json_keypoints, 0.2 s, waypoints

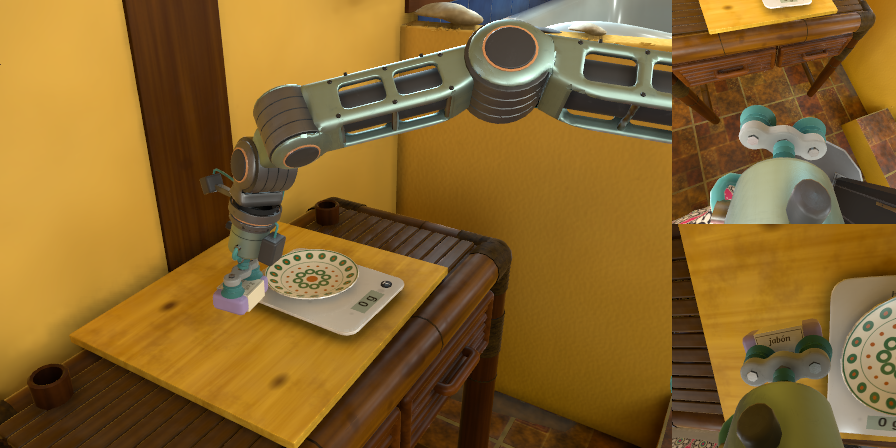R 719 -482 90, 26 -7 -96, -55 -83 -8, 0. L 372 -38 230, 21 -70 -68, -96 -26 -3, 40. Camera 711 265 552, -16 -88 -45, -98 19 -2
{"right": {"points": [687.5, -472.6, 205.1, 724.1, -473.3, 90.4, 713.0, -489.9, 88.7]}, "left": {"points": [345.8, 46.2, 311.4, 342.6, -46.2, 229.2, 400.4, -30.5, 231.3]}}

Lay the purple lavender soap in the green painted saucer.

{"right": {"points": [645.4, -501.3, 212.1, 681.8, -501.7, 97.3, 670.8, -518.3, 95.6]}, "left": {"points": [345.7, 45.9, 311.5, 342.5, -46.4, 229.3, 400.4, -30.7, 231.3]}}
